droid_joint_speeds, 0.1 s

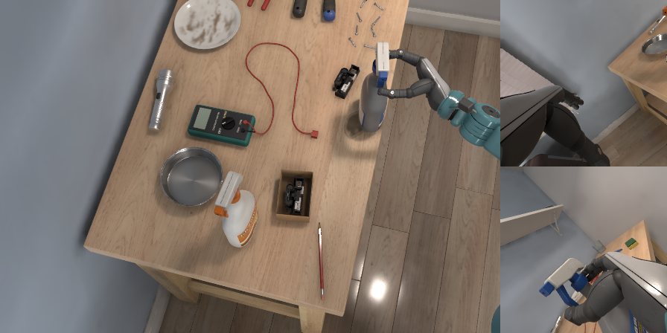R joints -48 50 57 91 15 8 142, 362 -721 210, 98 20 1, 20 -98 2, 65, tips 15 8 124, 21 89 125, 4 87 125. L joints 85 -2 -52 89 33 -115 60, 523 -29 260, 0 0 -100, -100 0 0, 96, tips 15 12 123, 21 -106 124, 4 -106 125. Torso joints 314. Camera 366 -51 1275, 19 -35 -92, -96 -26 -10

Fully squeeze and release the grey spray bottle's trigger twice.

[0.00, 0.01, 0.00, -0.02, 0.01, 0.01, 0.00, 0.43, 0.001, 0.017, 0.000, 0.000, -0.016, 0.001, 0.000, -0.019, 0.000, 0.00, 0.00, 0.00, 0.00, 0.00, 0.00, 0.00, 0.00, 0.000, 0.000, 0.000, 0.000, 0.000, 0.000, 0.000, 0.000, 0.000, 0.000]
